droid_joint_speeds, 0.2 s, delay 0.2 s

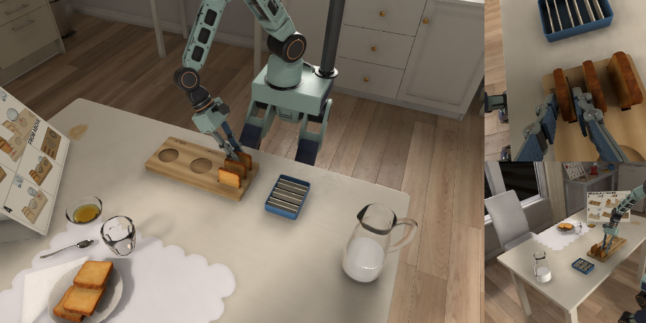R joints 34 29 17 112 28 55 52, 452 -4 830, 0 54 -84, 100 0 0, 24. Torso joints 237. Base. Camera 1265 389 1646, -66 -30 -68, -41 91 -1

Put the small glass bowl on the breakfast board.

[0.01, -0.18, 0.00, -0.02, 0.02, 0.15, 0.08, 0.83, 0.000, 0.000, 0.000, 0.00]
